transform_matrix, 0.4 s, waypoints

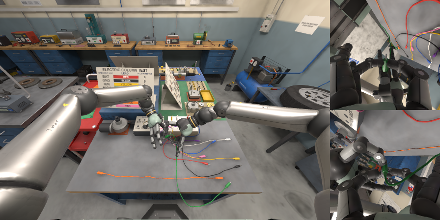R 461 -10 174, -18 82 -55, -70 -49 -51, 22, tips 0 -21 129, 23 103 129, 0 19 131, -23 103 129. L 458 -3 161, -71 -50 -50, 71 -50 -50, 4, tips 0 13 128, 23 -77 145, 0 -9 130, -23 -77 145. Base. Head 0 44. Camera 139 -1 688, 72 0 -70, 0 -100 0
right matrix: 0.691 -0.701 -0.176 0.461 -0.294 -0.495 0.818 -0.010 -0.661 -0.513 -0.548 0.174; gripper: 0.022; thumb: 0.000 -0.021 0.129; index: 0.023 0.103 0.129; middle: 0.000 0.019 0.131; ring: -0.023 0.103 0.129
left matrix: 0.002 0.705 -0.709 0.458 0.705 -0.503 -0.499 -0.003 -0.709 -0.499 -0.498 0.161; gripper: 0.004; thumb: 0.000 0.013 0.128; index: 0.023 -0.077 0.145; middle: 0.000 -0.009 0.130; ring: -0.023 -0.077 0.145
base: 0.000 0.000 0.000
head: -0.001 0.768

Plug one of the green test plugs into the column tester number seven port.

right matrix: 0.691 -0.701 -0.176 0.461 -0.294 -0.495 0.818 -0.010 -0.661 -0.513 -0.548 0.172; gripper: 0.021; thumb: 0.000 -0.020 0.129; middle: 0.000 0.018 0.131; ring: -0.023 0.102 0.130
left matrix: 0.001 0.705 -0.709 0.458 0.705 -0.503 -0.499 -0.003 -0.709 -0.499 -0.498 0.161; gripper: 0.000; thumb: 0.000 -0.003 0.117; middle: 0.000 0.016 0.111
head: -0.003 0.769
